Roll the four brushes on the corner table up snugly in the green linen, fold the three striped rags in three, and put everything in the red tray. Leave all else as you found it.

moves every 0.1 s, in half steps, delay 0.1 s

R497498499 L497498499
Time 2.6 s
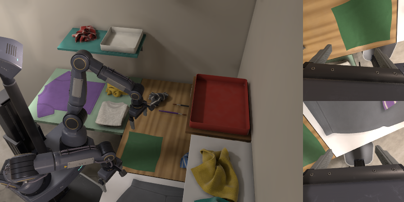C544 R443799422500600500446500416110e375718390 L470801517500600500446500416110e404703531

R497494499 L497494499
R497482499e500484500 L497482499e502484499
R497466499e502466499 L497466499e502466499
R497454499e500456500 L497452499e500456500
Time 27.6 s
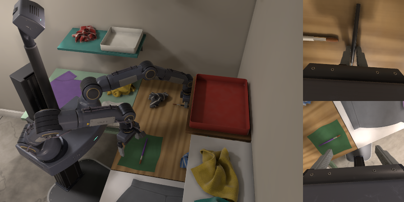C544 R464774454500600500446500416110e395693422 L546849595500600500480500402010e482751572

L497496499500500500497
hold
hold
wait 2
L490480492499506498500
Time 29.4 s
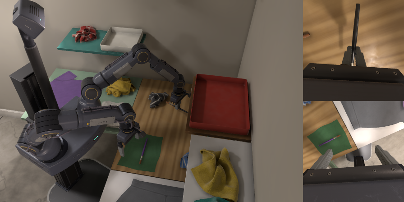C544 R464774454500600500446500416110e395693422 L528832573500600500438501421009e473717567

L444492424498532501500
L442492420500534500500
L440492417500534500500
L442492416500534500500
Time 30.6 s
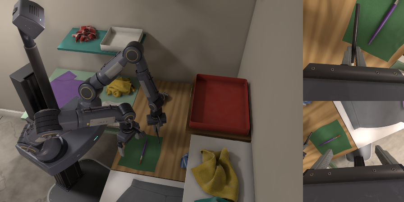C544 R464774454500600500446500416110e395693422 L494829522500600500401500485009e467700544

L455520434500526500500
L458532434500524500500
L460540438500522500500
L468544451500522500500
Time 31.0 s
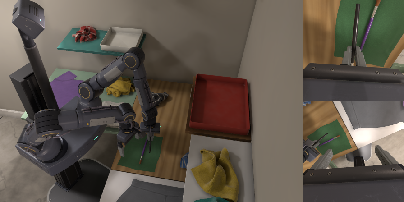C544 R464774454500600500446500416110e395693422 L485833508500600500400500506009e468702531

L478544467500522500500
L489538486500514500500
L494534494
L499528498
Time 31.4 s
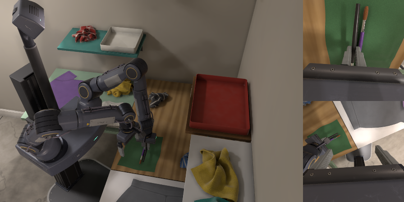C544 R464774454500600500446500416110e395693422 L480843500500600500402500520009e471709519

L500524500
L499512503
hold
L497498499
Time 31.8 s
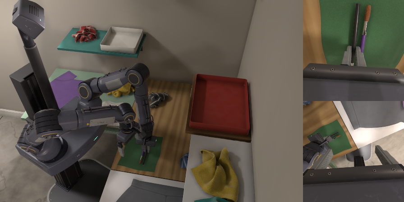C544 R464774454500600500446500416110e395693422 L481848500500600500402500520009e473713516

hold
hold
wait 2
L500498500500500500506
hold
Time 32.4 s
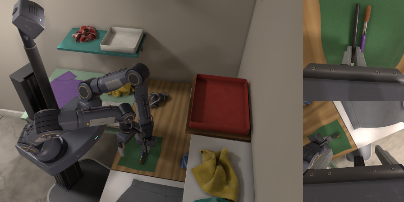C544 R464774454500600500446500416110e395693422 L480848500500600500402500520009e473713516

L500500500
hold
hold
hold
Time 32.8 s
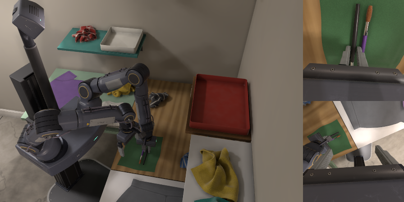C544 R464774454500600500446500416110e395693422 L481848500500600500402500520015e473713516

hold
hold
hold
L498500501
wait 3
L498496501
L498480501
L498462501
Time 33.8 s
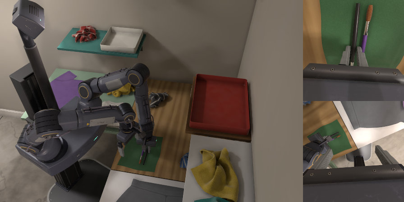C544 R464774454500600500446500416110e395693422 L481848500500600500402500520015e473713516

L497452502
L498450501500498500500
L502456508497486499500
L506460517497472499503
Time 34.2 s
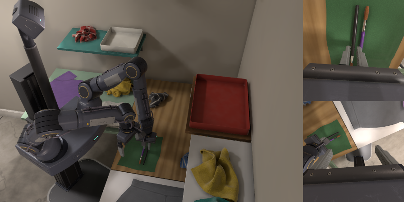C544 R463774454500600500446500416110e395693422 L481839500500600500402500520015e470706522

L512464528496466500500
L520466537496464500500
L526468550496464498500
L530468557496464498504
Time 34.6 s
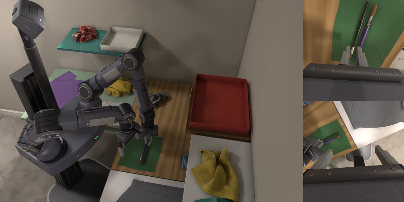C544 R464774454500600500446500416110e395693422 L484832506501600497400500497015e466700532

L533470562497464499500
L535472565496466500505
L535476565496466500500
L535480565496466498500
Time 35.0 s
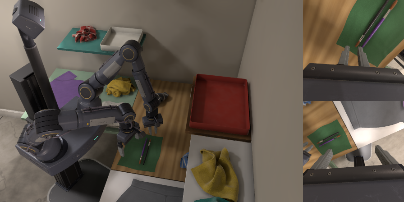C544 R464774454500600500446500416110e395693422 L491825519502600495404501471020e463696544

L536484563496464498500
L533488557496464498500
L529490552498466497500
L526492550499466494503
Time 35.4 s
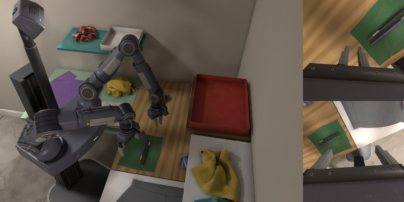C544 R464774454500600500446500416110e395693422 L499822532505600493415500447020e461696554

L526494547498466492500
L526494547498466492504
L527494549498464492500
L527494549498464492500
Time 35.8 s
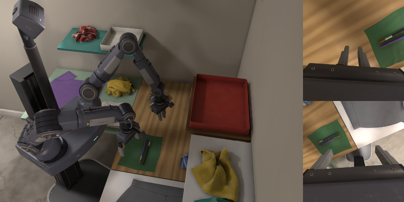C544 R464774454500600500446500416110e395693422 L505821543511599493431503427024e459695558

L526494547498466492500
L526496547499466494500
L526496547498466492500
L526496547498464492503
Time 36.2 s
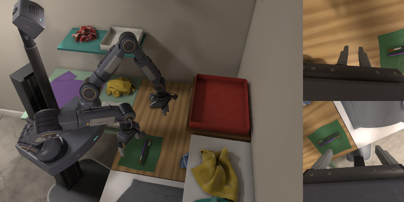C544 R464774454500600500446500416110e395693422 L511820553518598495453504412024e459696560

L526494547498464492500
L526496547498464492500
L527496544498466492500
L527496544498466492500
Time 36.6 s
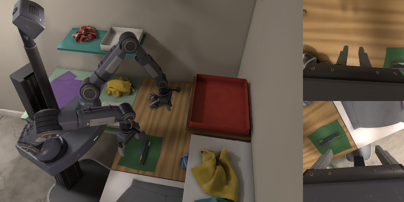C544 R464774454500600500446500416110e395693422 L517820563524597499478504403027e460697562

L527496544498466492500
L525496546498464492500
L525496546499464494500
L526496543499466494503
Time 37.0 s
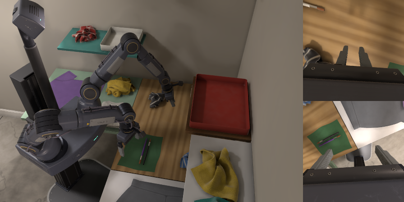C544 R464774454500600500446500416110e395693422 L523820573529596503503503400027e462699562

L525498541498466492500
L525498541499464491500
L527498540502468492500
L528500539505470492500
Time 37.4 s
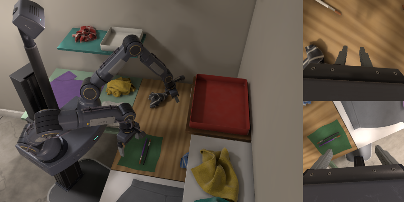C544 R464774454500600500446500416110e395693422 L529820582532594510529500404030e465702561

L528504542506468491500
L527510540506468491500
L526514543506470491500
L528514542506470491500
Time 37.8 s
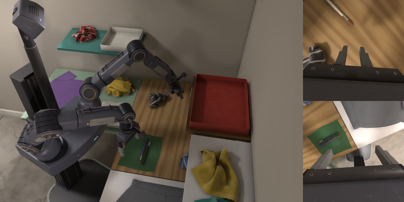C544 R464774454500600500446500416110e395693422 L536821591534592521551501414030e471707555

L528516542506470491500
L528518539506470491500
L527520540506470491500
L526520538508470493500
